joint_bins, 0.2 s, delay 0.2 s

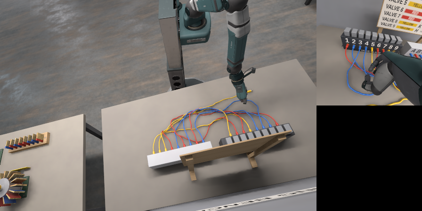R joints 60 50 121 -25 49, 341 -414 947, 46 12 -88, -14 -97 -21, 6, tips 18 32 107, 18 62 108, 7 43 74. Torso joints 817. Base. Camera 3 -947 2004, -18 43 -89, 98 3 -18

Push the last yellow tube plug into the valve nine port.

117 131 133 112 111 15 128 128 128 128 128 128 128 128 128 128 128 128 128
